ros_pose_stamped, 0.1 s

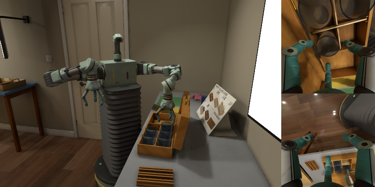R 400 -300 258, 1 0 -100, -17 99 0, 86, tips 0 -51 146, 44 25 146, -44 26 146. L 596 127 125, 0 0 -100, -40 -92 0, 90, tips 0 53 146, 46 -26 146, -46 -26 147. Base. Camera 1571 -531 670, -86 41 -29, 43 90 -1
right_pose: {position: {x: 0.3999, y: -0.3003, z: 0.2580}, orientation: {x: -0.084, y: 0.996, z: 0.001, w: 0.003}}
right_gripper: {position: 0.0858}
right_thumb: {thumb_x: 0.0000, thumb_y: -0.0511, thumb_z: 0.1464}
right_index: {index_x: 0.0437, index_y: 0.0253, index_z: 0.1465}
right_middle: {middle_x: -0.0443, middle_y: 0.0255, middle_z: 0.1462}
left_pose: {position: {x: 0.5963, y: 0.1270, z: 0.1248}, orientation: {x: 0.979, y: -0.206, z: 0.002, w: 0.001}}
left_gripper: {position: 0.0897}
left_thumb: {thumb_x: 0.0000, thumb_y: 0.0529, thumb_z: 0.1463}
left_index: {index_x: 0.0457, index_y: -0.0263, index_z: 0.1461}
left_middle: {middle_x: -0.0459, middle_y: -0.0264, middle_z: 0.1466}
base: {forward: 0.0000, left: 0.0000, turn_left: 0.000}

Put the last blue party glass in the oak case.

right_pose: {position: {x: 0.4000, y: -0.3000, z: 0.2581}, orientation: {x: -0.084, y: 0.996, z: 0.000, w: 0.003}}
right_gripper: {position: 0.0862}
right_thumb: {thumb_x: 0.0000, thumb_y: -0.0509, thumb_z: 0.1464}
right_index: {index_x: 0.0448, index_y: 0.0247, index_z: 0.1465}
right_middle: {middle_x: -0.0446, middle_y: 0.0258, middle_z: 0.1462}
left_pose: {position: {x: 0.5644, y: 0.1397, z: 0.1426}, orientation: {x: 0.980, y: -0.198, z: 0.001, w: 0.001}}
left_gripper: {position: 0.0903}
left_thumb: {thumb_x: 0.0000, thumb_y: 0.0531, thumb_z: 0.1463}
left_index: {index_x: 0.0461, index_y: -0.0264, index_z: 0.1461}
left_middle: {middle_x: -0.0462, middle_y: -0.0266, middle_z: 0.1465}
